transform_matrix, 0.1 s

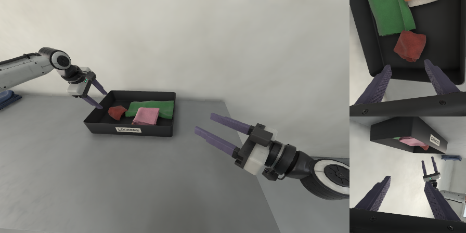R 420 -69 242, 62 77 -15, -78 63 2, 79. L 632 450 153, 41 1 -91, -91 -4 -41, 77. Base. Head 6 43. Camera 152 8 514, 73 7 -68, 10 -100 0
right matrix: -0.110 -0.777 0.620 0.420 -0.098 0.629 0.771 -0.069 -0.989 0.024 -0.145 0.242; gripper: 0.079
left matrix: 0.039 -0.913 0.406 0.632 -0.999 -0.036 0.015 0.450 0.001 -0.406 -0.914 0.153; gripper: 0.077
base: 0.000 0.000 0.000
head: 0.099 0.750

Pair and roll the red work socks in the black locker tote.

right matrix: -0.110 -0.777 0.620 0.420 -0.098 0.629 0.771 -0.069 -0.989 0.025 -0.145 0.242
left matrix: 0.039 -0.930 0.365 0.631 -0.999 -0.035 0.019 0.444 -0.005 -0.365 -0.931 0.163; gripper: 0.080
head: 0.101 0.749
